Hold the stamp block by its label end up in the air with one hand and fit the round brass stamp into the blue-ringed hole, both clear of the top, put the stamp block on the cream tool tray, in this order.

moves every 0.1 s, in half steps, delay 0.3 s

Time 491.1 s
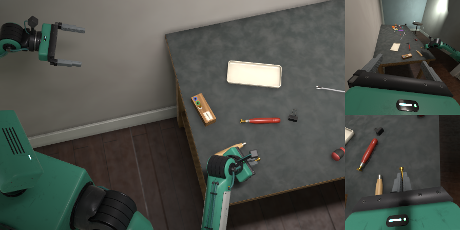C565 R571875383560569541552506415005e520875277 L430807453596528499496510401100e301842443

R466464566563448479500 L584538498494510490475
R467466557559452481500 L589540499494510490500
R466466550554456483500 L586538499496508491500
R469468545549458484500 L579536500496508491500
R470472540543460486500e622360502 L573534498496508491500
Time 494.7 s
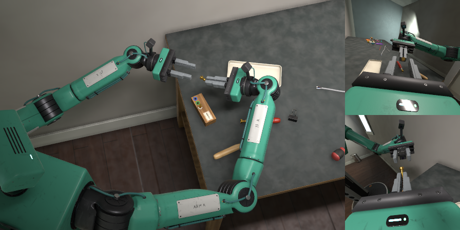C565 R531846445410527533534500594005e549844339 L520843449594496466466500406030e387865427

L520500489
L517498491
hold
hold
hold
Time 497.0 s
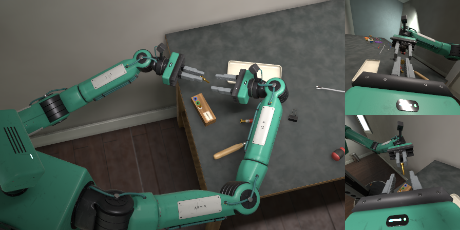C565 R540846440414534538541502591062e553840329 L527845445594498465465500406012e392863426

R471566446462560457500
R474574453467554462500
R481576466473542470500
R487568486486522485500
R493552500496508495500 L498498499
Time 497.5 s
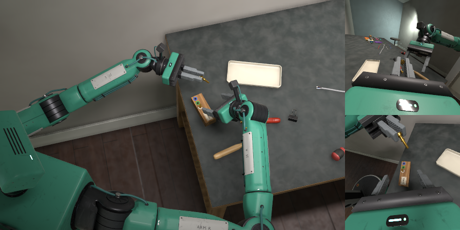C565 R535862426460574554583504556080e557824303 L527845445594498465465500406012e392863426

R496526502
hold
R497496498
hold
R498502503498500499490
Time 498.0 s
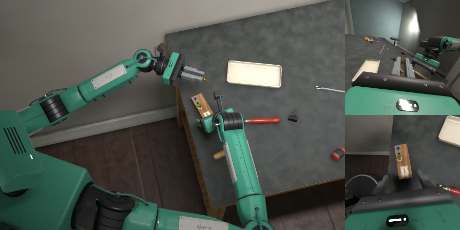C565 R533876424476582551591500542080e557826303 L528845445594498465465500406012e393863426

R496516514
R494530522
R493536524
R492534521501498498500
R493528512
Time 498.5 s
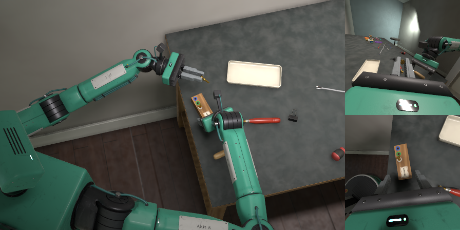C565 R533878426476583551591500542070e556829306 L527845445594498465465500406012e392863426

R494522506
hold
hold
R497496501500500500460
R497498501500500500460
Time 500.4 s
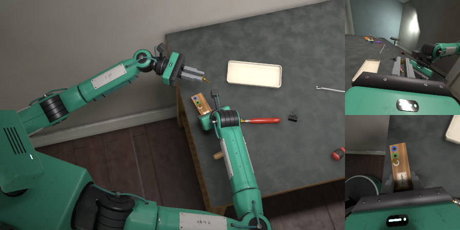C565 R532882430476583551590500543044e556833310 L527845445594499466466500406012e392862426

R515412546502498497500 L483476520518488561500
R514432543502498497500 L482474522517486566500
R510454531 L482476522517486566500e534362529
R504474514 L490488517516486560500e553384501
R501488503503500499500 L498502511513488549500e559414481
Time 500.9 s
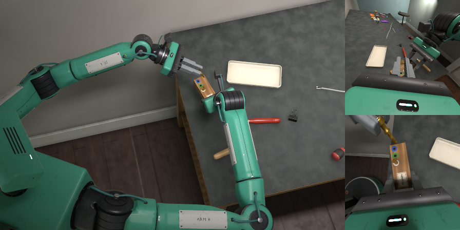C565 R535861439477583551590498544044e556831319 L525840450586546478476499403012e388835445

L509518505509494528500
L516526500504498509500
L510520499
hold
hold
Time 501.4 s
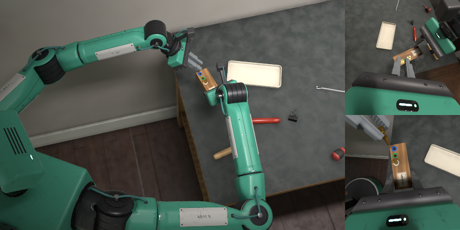C565 R536858441477583552590497544044e556830321 L526843454565575491484502401012e400817442

R497496498
hold
hold
hold
L498498496
hold
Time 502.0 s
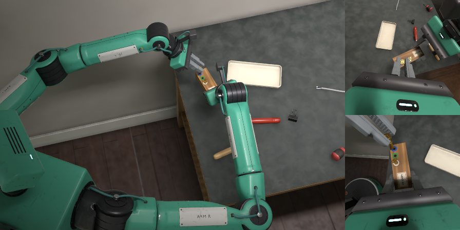C565 R536858441477583552590497544044e556830321 L526843454565575491484502401012e400817442

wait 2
L497498501501500503500
L495504504501500505500
L494506506502500508500
L495506504503500506500
L496506502502500504500
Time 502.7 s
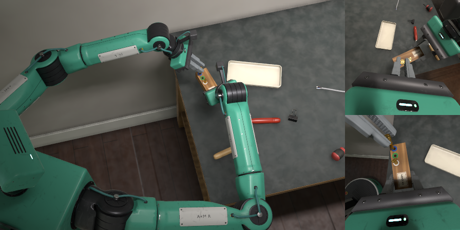C565 R536858441477583552590497544044e556830321 L527844454564576491484502401012e401816441

L496506500
L497506498
L497508498
L497508498
L497506498
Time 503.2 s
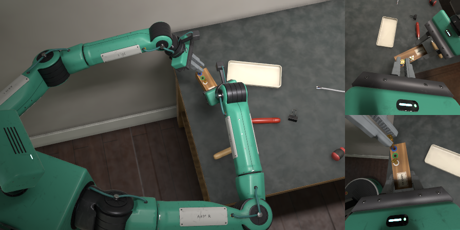C565 R536858441477583552590497544044e556830321 L526846455561579492484503401012e402816440

hold
hold
L497496498500500500518
hold
hold
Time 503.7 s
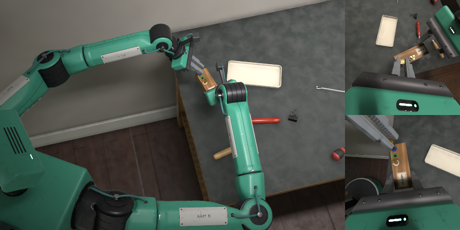C565 R536858441477583551590497544044e556830321 L526848455561579492484503401012e402817440

hold
L497498498
L484498500
L466498503500500500540
L457500503487494495540
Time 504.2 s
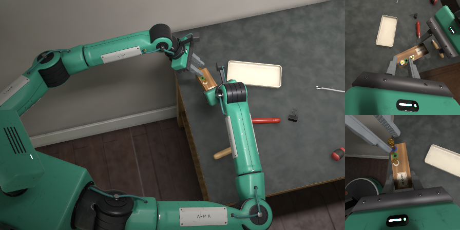C565 R536858441477583552590497544044e556830321 L526848455561579492484503401030e402817440

L460504502467486490540
L476508498446476482526
L492508493426468476500
L499510495417464472500
L499508497415462471500
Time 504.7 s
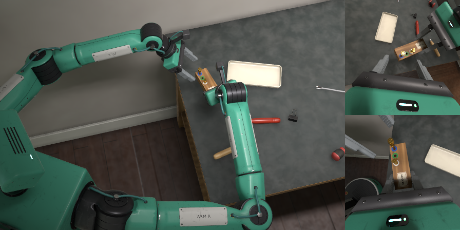C565 R536858441477583552590497544044e556830321 L518849455568571482494481402091e391826446

L498506499413460470500
L499506502413462470500
L498508503415462471500
L499508506419462471500
L509506505435470476500
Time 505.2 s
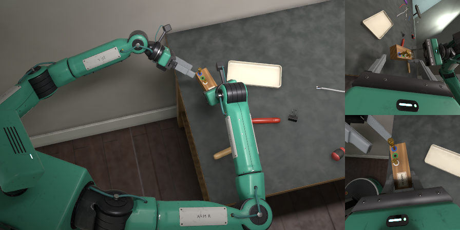C565 R536858441477583552590497544044e556830321 L519852455589533469509420441092e382852439

L523504500455480483500
L536500493476490490500
L539498493492496498476
L528496496
L509500496500498500468
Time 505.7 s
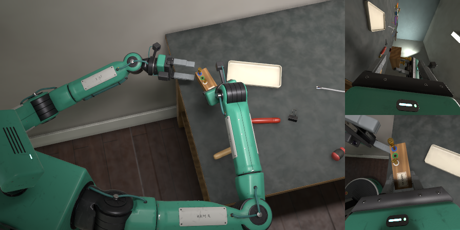C565 R536858441477583552590497544044e556830321 L524854455599499485498400498092e385867427

L499500497
L498498496501500498479
L499500497
L499500497
hold
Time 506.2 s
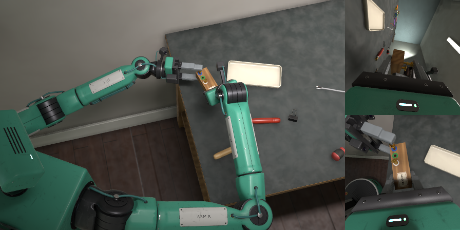C565 R536857441477582552590497544044e556830321 L527855455599499486499400499056e388866425

hold
hold
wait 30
L497496498500500500500
hold
hold
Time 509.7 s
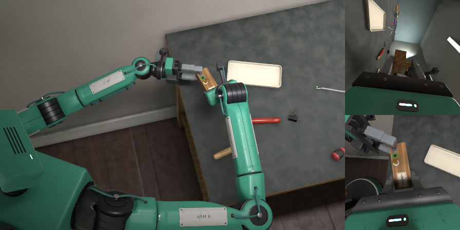C565 R536857441477582552590497544044e556830320 L527856455599499486499400498049e388866425

hold
R498496499500500500500 L499496497501500498533
L495496497
R498496499 L478496501
L458498505498500499500
R498494499 L437494509
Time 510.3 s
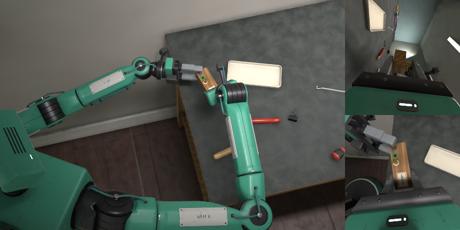C565 R536858441477582552590497544044e556830321 L527855455599499486499400498074e388867425

R500494500503504499500 L421488509
R510498511503520499500 L413474510
R523502525500540500500 L416466509
R536506537500558500500 L435470508
R547508546500572500500 L454478508
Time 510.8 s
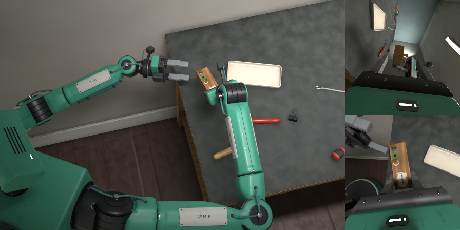C565 R538858442480582554592497538044e556830321 L511853457599499486498400499082e371871431

R551508548502578501500 L476486502
R551506548503580499500
R550506545501580498500
R549506543501582498500
R548506542501582498500
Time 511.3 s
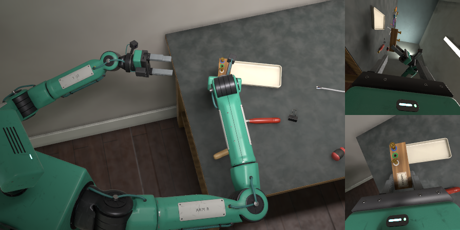C565 R550860454515582555597499474044e554835333 L500849459599499486498400499082e361870434

R546506541501580498500 L497496498
R546506541501580498500
R544506540500580500500e450482610
R541508538500580500500e452450611
R540510535501578498500e446432612
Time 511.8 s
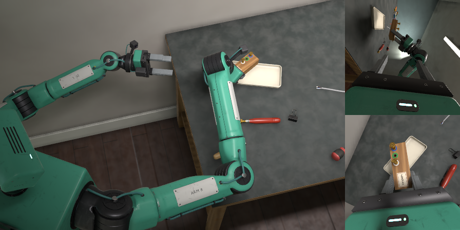C565 R564864465548582530552500415044e544838358 L500849459599498486498400499082e361870434

R534520529501566498500e439440605
R525536521501552498500e430466589
R513546510501530498500
R502548501501512498500
R500548496
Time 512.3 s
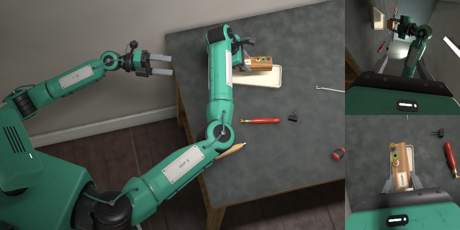C565 R574871475555583495490500400044e530826384 L500849459599498486498400499082e361870434

R498540496
R497522498
hold
hold
hold
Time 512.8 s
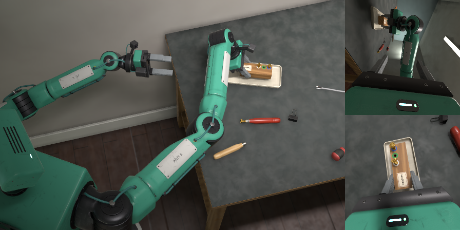C565 R575883475555583492485500401044e525830387 L500849459599498486498400499082e361870434

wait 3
R496494495
hold
R498494496498500499500
hold
hold
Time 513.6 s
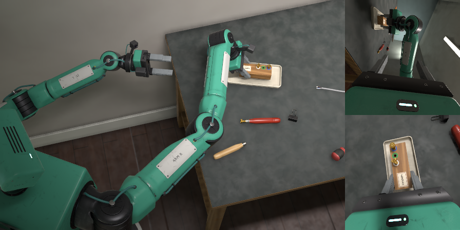C565 R575882475555583492485501401044e526830387 L500849459599498486498400499082e361870434

R497498498
R497504498
R497508498
R497506498
R497506498
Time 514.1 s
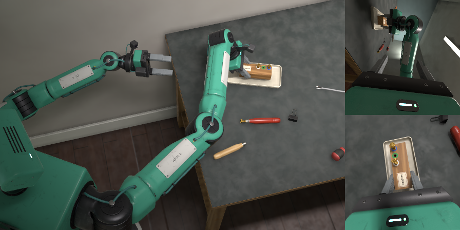C565 R575883475555583492485500401044e525830388 L500849459599498486498400499082e361870434

R498506496
R498506496
R497496498
hold
hold
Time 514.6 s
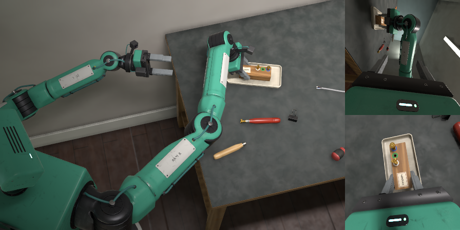C565 R575886475555583492485500401044e524831388 L500849459599498486498400499082e361870434

R498496496
hold
hold
R498496496500500500512
hold
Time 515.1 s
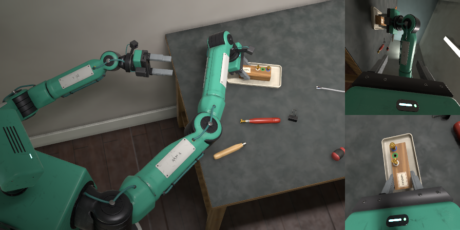C565 R575886475555583492485500401044e524831388 L500849459599498486498400499082e361870434

hold
R494482499
R491462499
R491438499
R488422497501500498534
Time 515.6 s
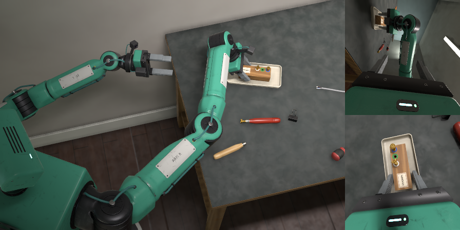C565 R574884475555583492485500401056e525830388 L500849459599498486498400499082e361870434

R487408499
R484398500500500500500e507448508
R486410501e501450510
R489434498e498460511
R492464498e495480509
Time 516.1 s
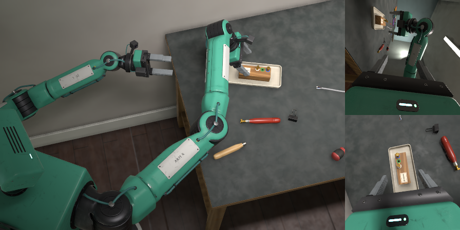C565 R572863475556583492486500401090e529821386 L500849459599498486498400499082e361870434

R497484498
hold
hold
hold
hold
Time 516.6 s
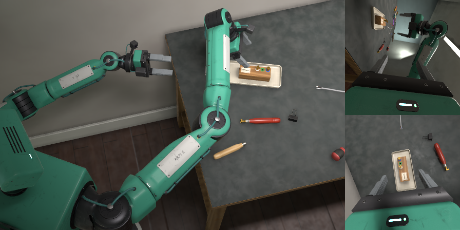C565 R571854475555583492485500401090e530816387 L500849459599498486498400499082e361870434

hold
hold
hold
hold
hold
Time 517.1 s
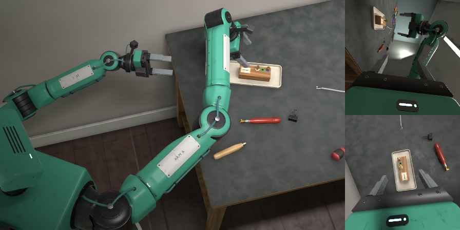C565 R571854475555583492485500401090e530816387 L500849459599498486498400499082e361870434

hold
hold
hold
hold
hold
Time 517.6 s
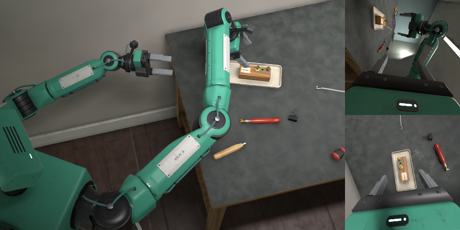C565 R571854475555583492485500401090e530816387 L500849459599498486498400499082e361870434

done
